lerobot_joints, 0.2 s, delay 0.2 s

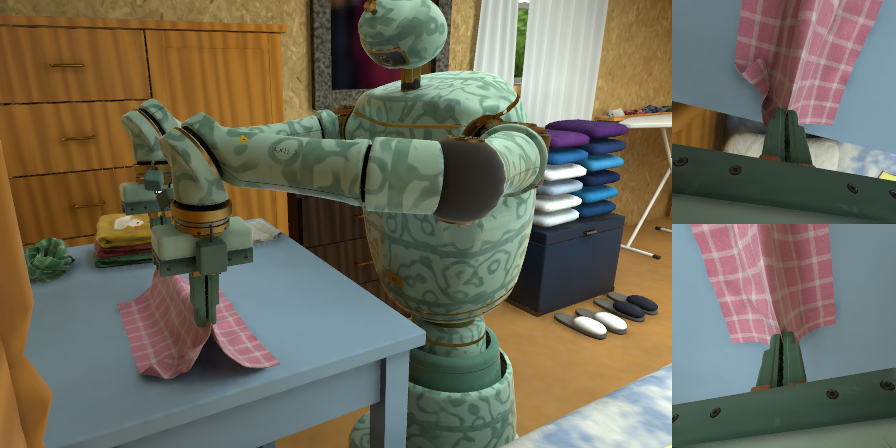R joints 98 13 -69 71 123 -127 10, 614 -54 908, 3 8 -100, 100 1 4, 2. L joints 110 37 -89 81 130 -109 -10, 617 208 906, 4 -8 -100, -100 0 -4, 2. Torso joints 192. Base. Camera 757 789 1204, -48 -83 -30, -87 50 -1
{"right_j1.pos": 98.4, "right_j2.pos": 12.8, "right_j3.pos": -68.5, "right_j4.pos": 71.5, "right_j5.pos": 122.6, "right_j6.pos": -126.6, "right_j7.pos": 10.1, "right_grip.pos": 2, "left_j1.pos": 110.2, "left_j2.pos": 36.6, "left_j3.pos": -89.1, "left_j4.pos": 80.9, "left_j5.pos": 129.6, "left_j6.pos": -108.7, "left_j7.pos": -10.4, "left_grip.pos": 2, "t1.pos": 191.9, "forward.pos": 0.0, "left.pos": 0.0, "turn_left.pos": 0.0}

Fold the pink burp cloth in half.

{"right_j1.pos": 104.2, "right_j2.pos": 14.2, "right_j3.pos": -68.1, "right_j4.pos": 71.4, "right_j5.pos": 126.4, "right_j6.pos": -129.1, "right_j7.pos": 10.9, "right_grip.pos": 2, "left_j1.pos": 115.6, "left_j2.pos": 34.5, "left_j3.pos": -88.2, "left_j4.pos": 79.0, "left_j5.pos": 133.0, "left_j6.pos": -112.3, "left_j7.pos": -8.2, "left_grip.pos": 3, "t1.pos": 191.9, "forward.pos": 0.0, "left.pos": 0.2, "turn_left.pos": 0.0}
